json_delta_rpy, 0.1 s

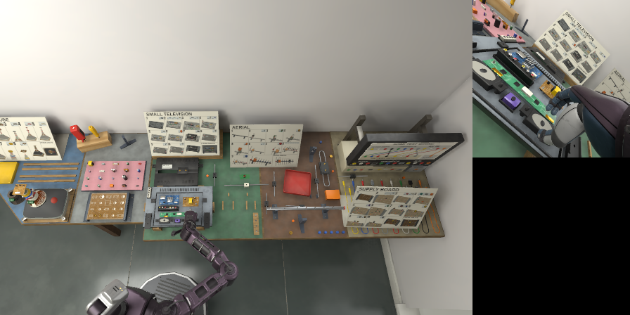R 513 -47 866, 7 5 -100, 94 34 8, 33, tips 13 16 104, 20 61 105, 6 62 105, -8 34 53, -18 33 48. Base. Camera 198 -389 2472, 42 12 -90, 30 -95 1

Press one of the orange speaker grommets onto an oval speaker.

{"arm": {"position": {"x": 0.0, "y": -0.1, "z": 10.8}, "grip": 0.40, "little": {"little_x": -0.1, "little_y": 0.0, "little_z": 1.2}}}
